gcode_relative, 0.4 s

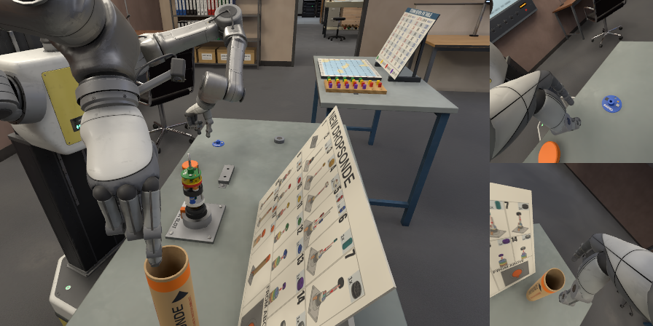R 711 -383 313, 0 0 -100, 70 -71 0, 48, tips 11 7 134, 16 95 135, 7 47 80, -11 43 71. L 347 273 90, 6 11 -99, 98 -18 4, 17, tips 15 -28 134, 17 -74 135, 7 -46 80, -11 -43 71. Base. Camera 933 -574 566, -37 77 -52, 90 43 -1

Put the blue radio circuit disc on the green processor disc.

T1 G91 G1 X0.0 Y0.3 Z0.1 A0.0 B0.0 C0.0 S47.9
T2 G91 G1 X0.3 Y48.8 Z-0.3 A7.7 B1.7 C-5.9 S16.3
